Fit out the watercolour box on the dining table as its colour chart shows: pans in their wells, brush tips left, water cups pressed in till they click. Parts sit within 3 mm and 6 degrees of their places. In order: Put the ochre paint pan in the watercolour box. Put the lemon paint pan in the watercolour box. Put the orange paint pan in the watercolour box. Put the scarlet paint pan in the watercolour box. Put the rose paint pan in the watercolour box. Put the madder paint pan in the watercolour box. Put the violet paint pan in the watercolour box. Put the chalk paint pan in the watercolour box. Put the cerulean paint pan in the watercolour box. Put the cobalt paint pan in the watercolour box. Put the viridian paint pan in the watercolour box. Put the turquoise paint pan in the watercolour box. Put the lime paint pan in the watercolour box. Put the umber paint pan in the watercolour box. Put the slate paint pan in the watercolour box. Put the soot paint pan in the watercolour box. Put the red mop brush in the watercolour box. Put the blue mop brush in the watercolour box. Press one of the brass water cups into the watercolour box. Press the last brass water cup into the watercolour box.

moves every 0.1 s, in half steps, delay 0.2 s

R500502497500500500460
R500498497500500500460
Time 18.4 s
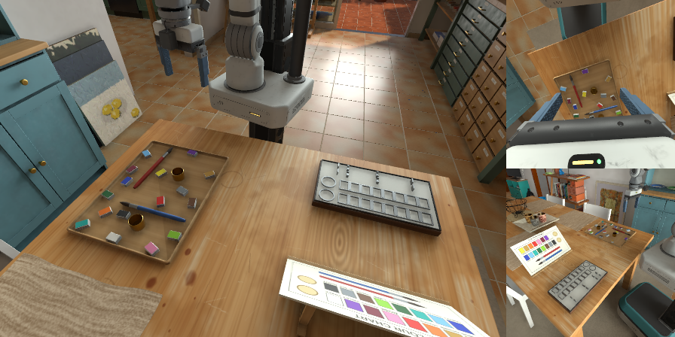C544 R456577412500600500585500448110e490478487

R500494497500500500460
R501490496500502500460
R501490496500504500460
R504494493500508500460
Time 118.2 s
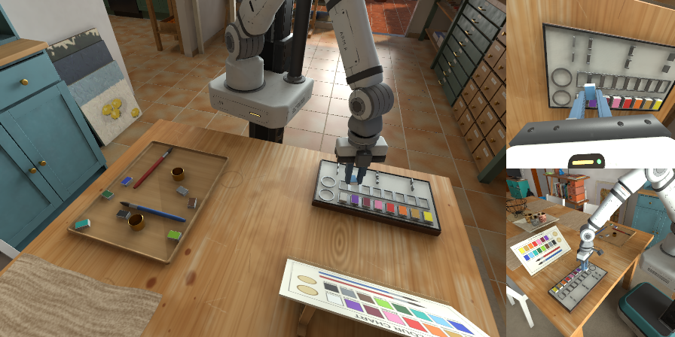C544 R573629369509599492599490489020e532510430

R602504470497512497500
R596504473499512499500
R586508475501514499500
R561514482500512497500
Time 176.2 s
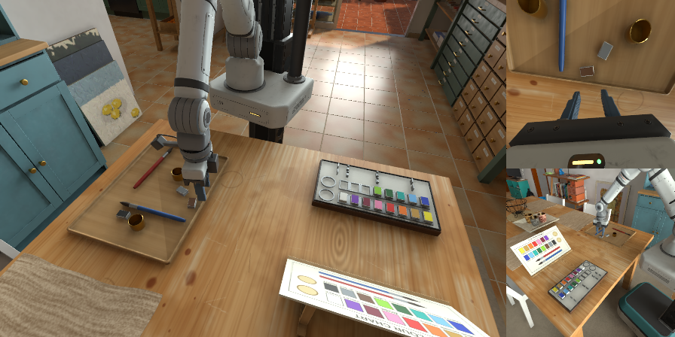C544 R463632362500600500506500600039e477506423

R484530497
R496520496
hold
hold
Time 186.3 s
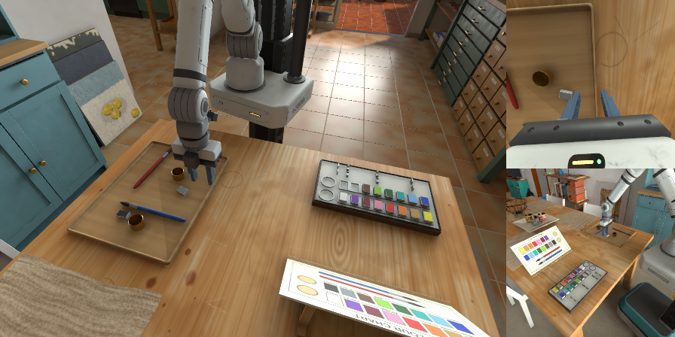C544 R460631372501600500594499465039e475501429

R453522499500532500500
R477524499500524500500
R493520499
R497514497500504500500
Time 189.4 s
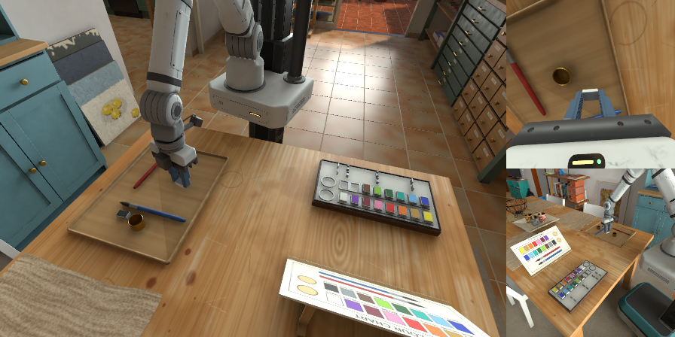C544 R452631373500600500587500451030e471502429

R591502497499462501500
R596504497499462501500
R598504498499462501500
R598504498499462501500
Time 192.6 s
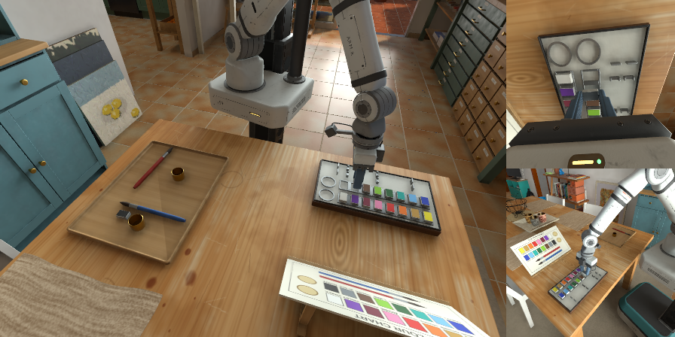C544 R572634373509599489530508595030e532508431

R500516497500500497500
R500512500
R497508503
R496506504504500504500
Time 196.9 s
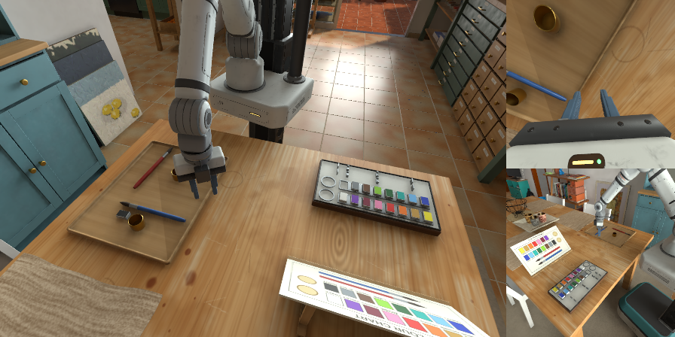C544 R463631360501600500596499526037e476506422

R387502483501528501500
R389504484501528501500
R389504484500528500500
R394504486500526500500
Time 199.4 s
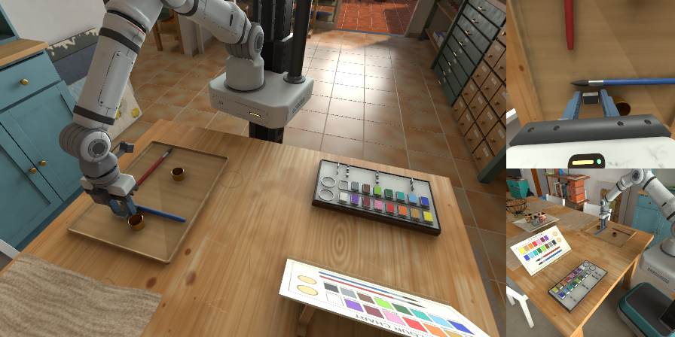C544 R415642353500600500597500477037e450525416

R500504497500500500491
hold
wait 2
R500498500
R500488500
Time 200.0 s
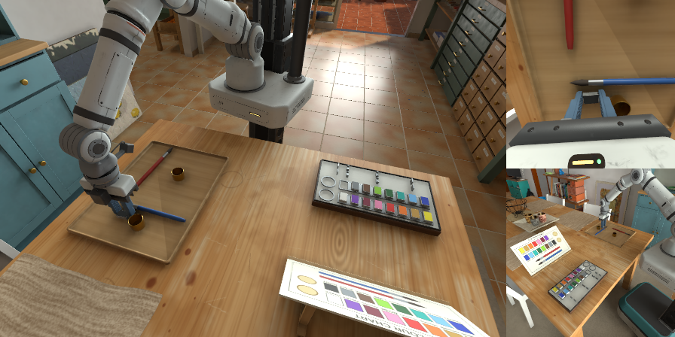C544 R415642353500600500597500477030e450526416

R501472499500498500500
R503456497
R513454501500492500500
R529462504500482500500
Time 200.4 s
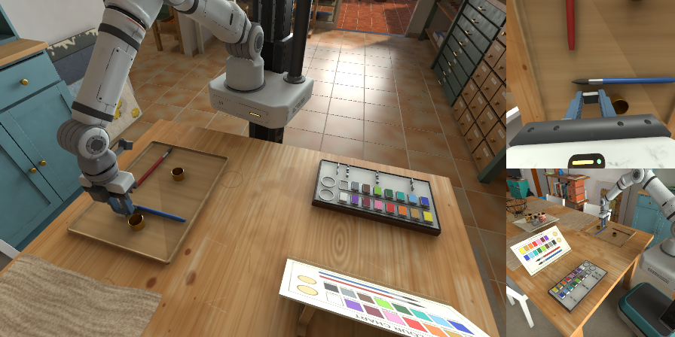C544 R415637353500600500597500478030e451522418

R554478505500476500500
R581492508500474503500
R598500513500472503500
R607502515499470501500
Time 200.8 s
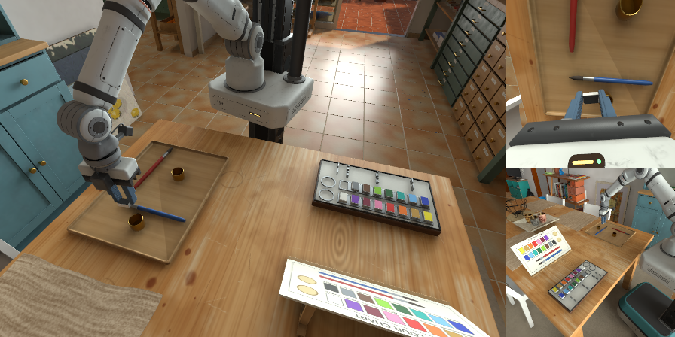C544 R424630355500600499600500491030e458514421

R610504515497470500500
R611504513497472500500
R611504513499472499500
R608504513497472500500
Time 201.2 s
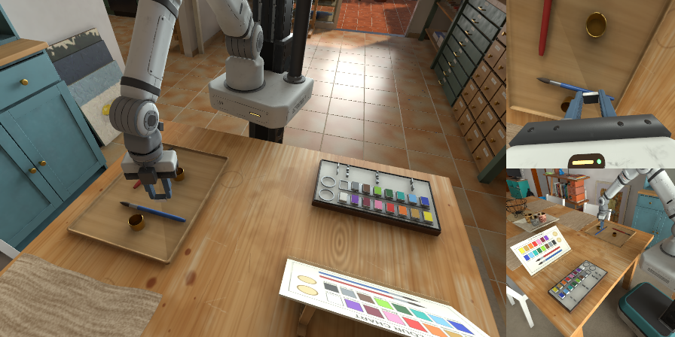C544 R447630358499600497599502513030e471507423

R610504515497472500500
R611502513497472500500
R611502513497472500500
R611504513497472500500
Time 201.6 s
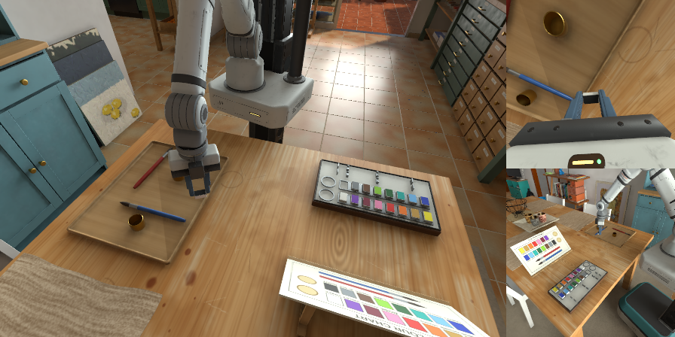C544 R471630362499600495594503533030e483502426

R610504515497470500500
R610504515497470500500
R611502513496472499500
R613504515497472497500
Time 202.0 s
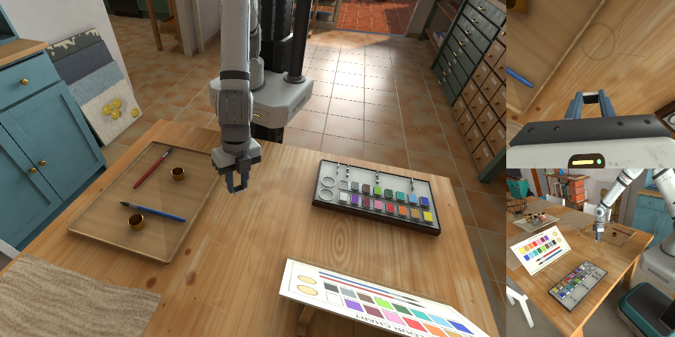C544 R495630365499600492585505553030e495500428

R611504513497472497500
R611504513497472497500
R611502513497472497500
R613502515499472499500
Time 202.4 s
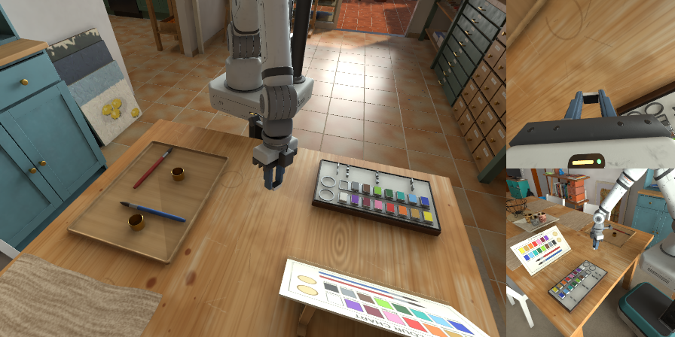C544 R519630369502599490572506570030e507499431

R613502515499470499500
R611504513497470497500
R603504514497472497500
R593506513499472499500
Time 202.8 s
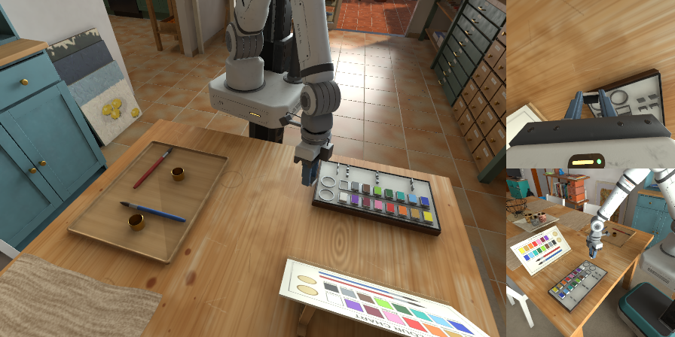C544 R543630373505599488555507584030e519500433

R571510510500472500500
R544520504501476499500
R521522500500482497500
R508518499
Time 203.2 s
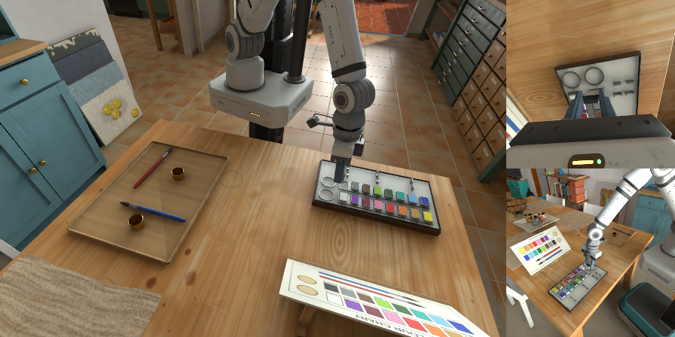C544 R561631376507599489536508593030e526503433

R503512500
R500506497500498500500
hold
hold
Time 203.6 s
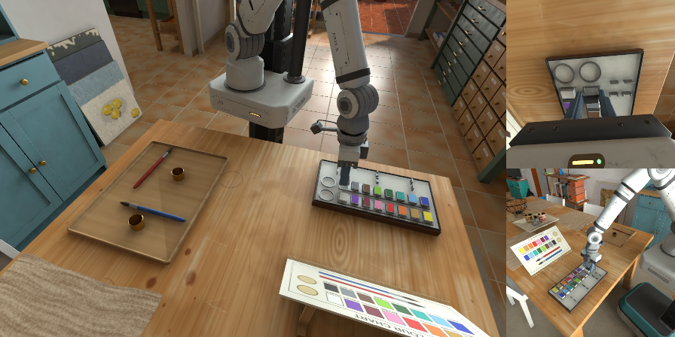C544 R563634376509599489531508595030e527505432

hold
R501512499
R501522499500500497500
R501522499
R499514499
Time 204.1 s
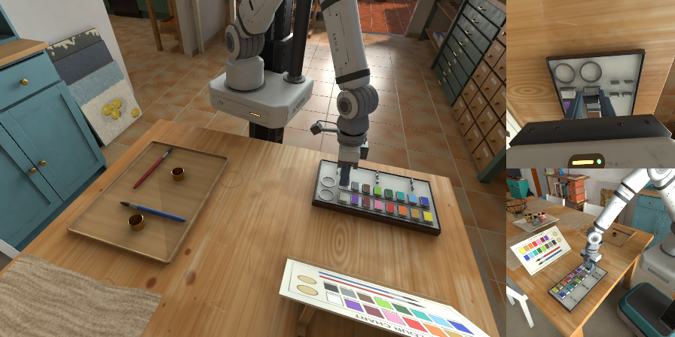C544 R563635376509599489530508595030e528506431

R499508501
R498506506503500503500
R497506503509500508500
R500508497515500513500
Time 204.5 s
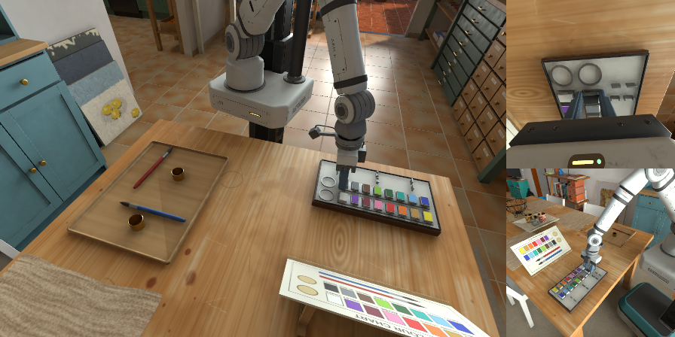C544 R563637376510599489530508595030e528506431

R500508497516500512500
R501506499512500508500
R501504499
R501504499501500501500
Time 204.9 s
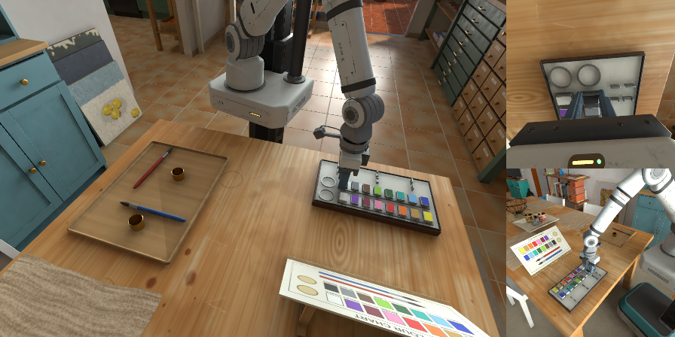C544 R563638376502600499530501595030e530510428

R500504497
hold
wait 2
R500504497500500500507
hold
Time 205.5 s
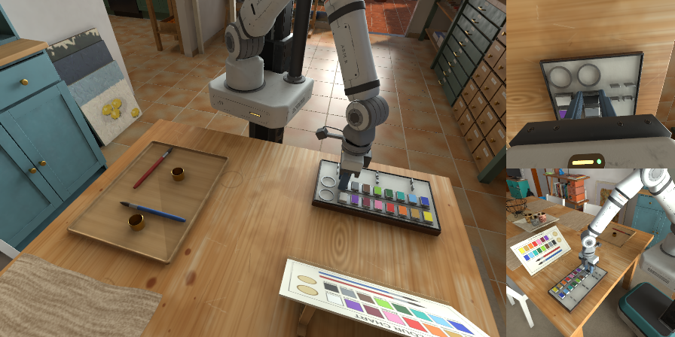C544 R563638376501600500530500595030e531510428

hold
hold
R500498500
R500490500
R496480499500504500500
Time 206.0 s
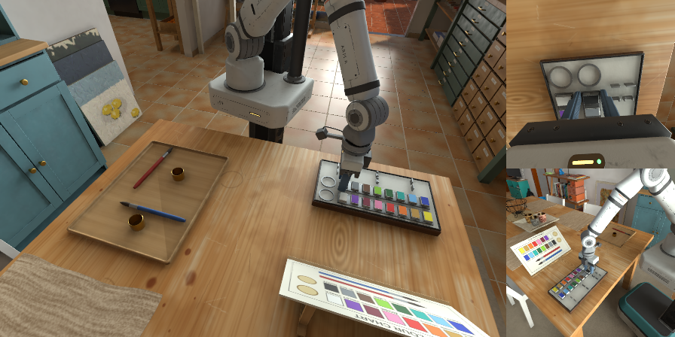C544 R563638376501600500530500595037e530510428

R487470499500510500500
R465474503500518500500
R438486506500526500500
R413498508501532501500
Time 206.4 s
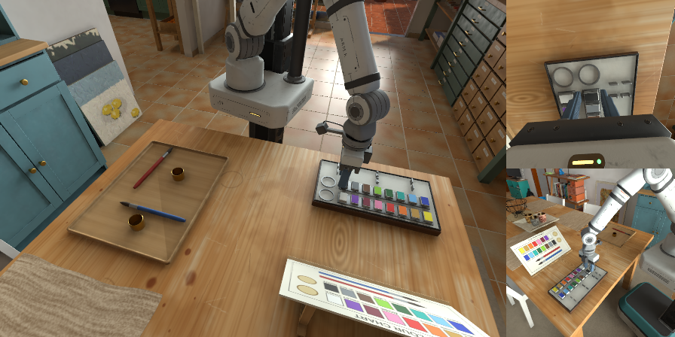C544 R561632376501600500535500594037e527506431

R400502510501532501500
R393504512500532500500
R392504513500532500500
R392504513501532501500
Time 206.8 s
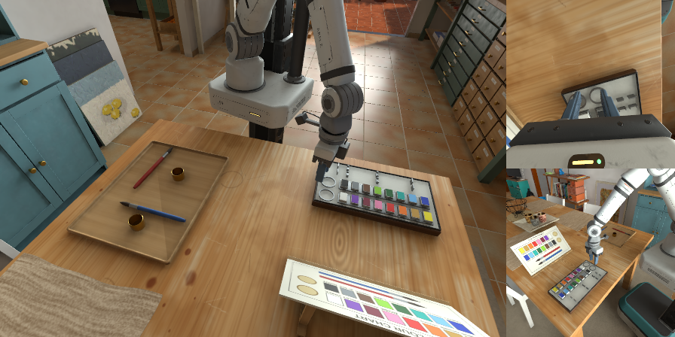C544 R542631379501600500555500583037e516500432

R392504513501532501500
R393504512500534500500
R393504512500534500500
R392502513501532501500
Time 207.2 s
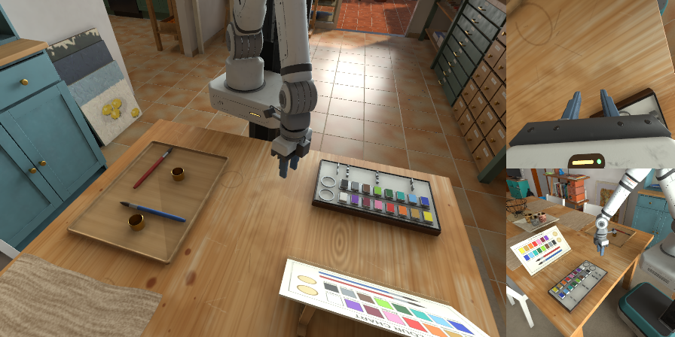C544 R518631382501600500574500567037e504497434

R392502513501532501500
R393504512500532503500
R393504512500532503500
R392504511501532501500
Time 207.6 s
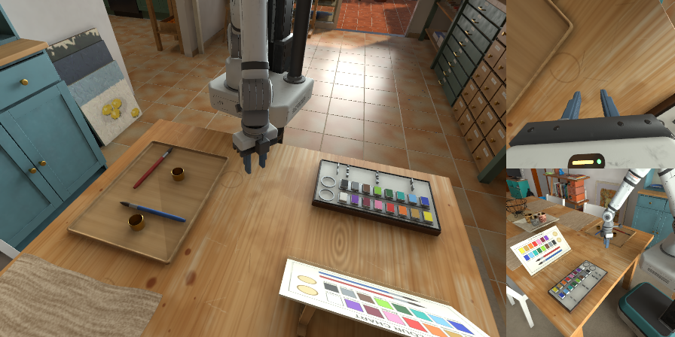C544 R495631385501600499588499547037e492495435

R390502512501532501500
R392504513501532501500
R393504512501532501500
R392504511500532500500
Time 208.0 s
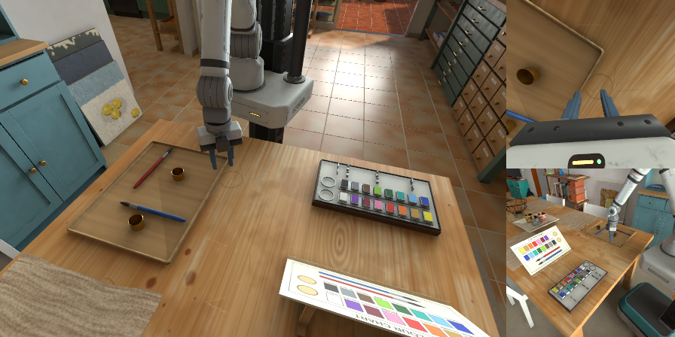C544 R472631388501600500597499524037e479495437

R390502512499532501500
R392502513500532503500
R393502512501532501500
R397508510501532501500
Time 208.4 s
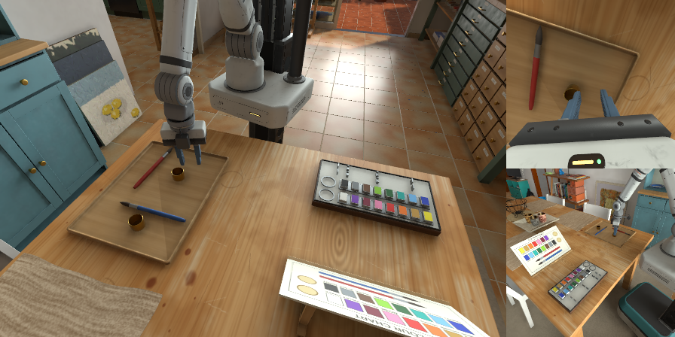C544 R448631391501600499600499500037e467496439

R403512510501532501500
R423520509501530501500
R449530506501528501500
R475532502499522501500
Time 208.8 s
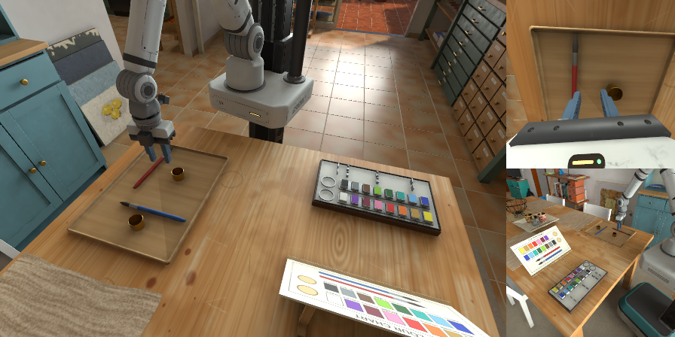C544 R427632394500600500597500476037e456500439

R491526498
R499516499
R500506497501500501500
hold
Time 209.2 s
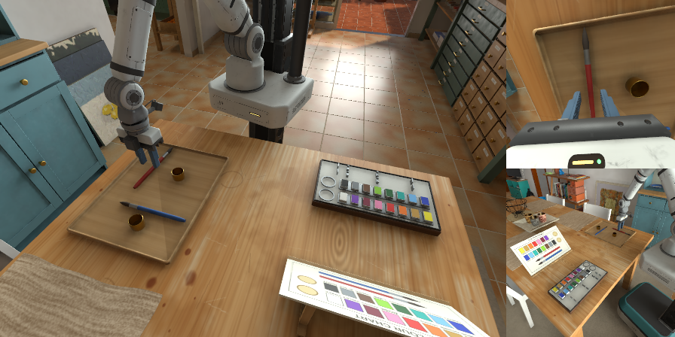C544 R422638395500600499593500464037e452503437

hold
hold
R501514499500500500483
R501524499
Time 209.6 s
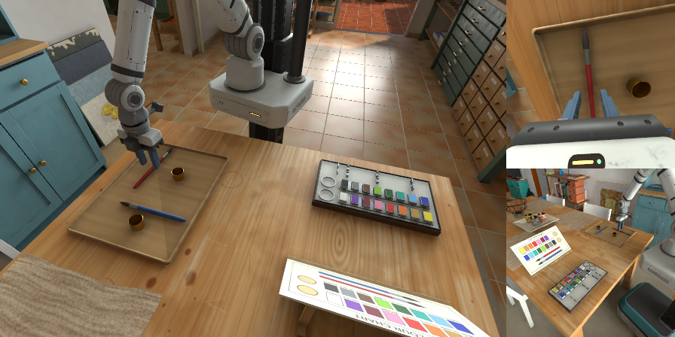C544 R421638395500600500593500464037e453503437

R500526497
R500522497
R499514499
R499510499
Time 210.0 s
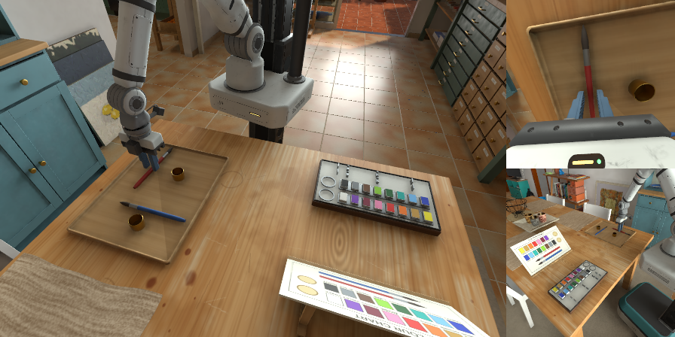C544 R422642395500600500593500464020e451506434

hold
hold
hold
R501504499500498500490
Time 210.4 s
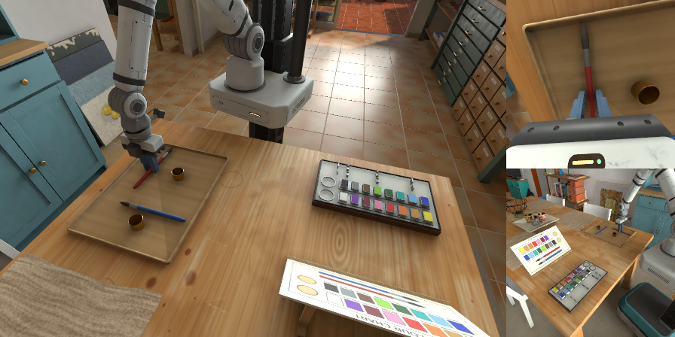C544 R421643395500600500593500464020e451506434

hold
hold
hold
hold
hold
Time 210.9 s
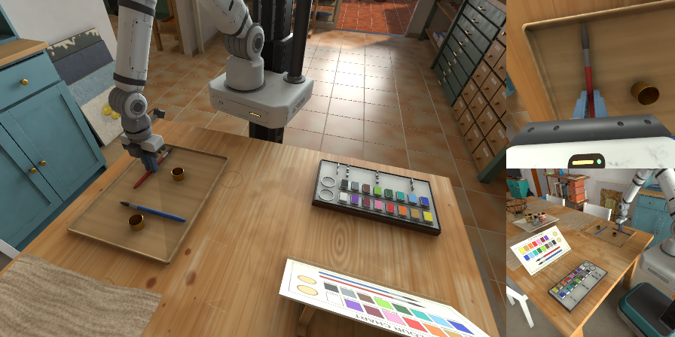C544 R422643395500600500594500465011e451506434

R500498497
R500488497
R501472499
R501456499
R510450498500506500500
R527456497501514499500
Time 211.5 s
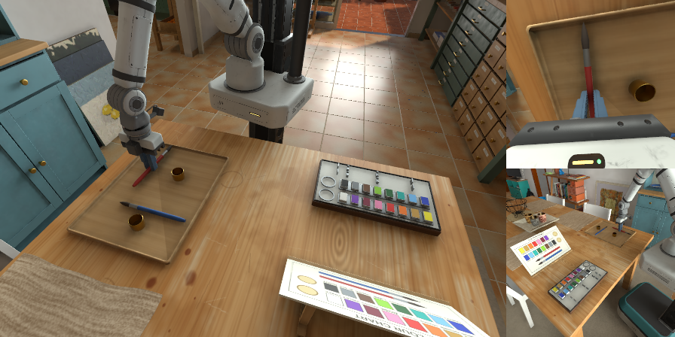C544 R422638395500600500594500465011e453503437

R553470494501522499500
R582488490500526500500
R600500487500526500500
R608504489500526500500
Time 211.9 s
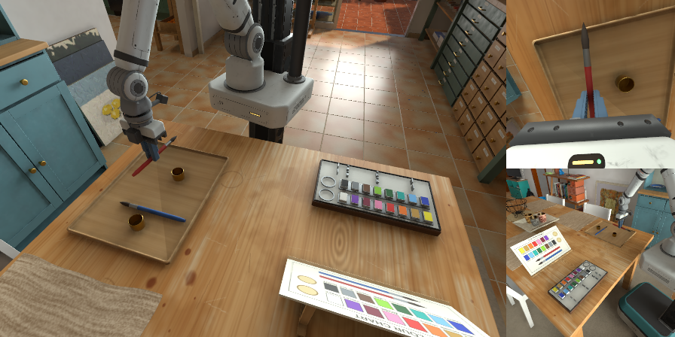C544 R430630394500600500589500454011e461497440

R611504489500528500500
R613502488500528497500
R613504488500528497500
R611504489500528497500
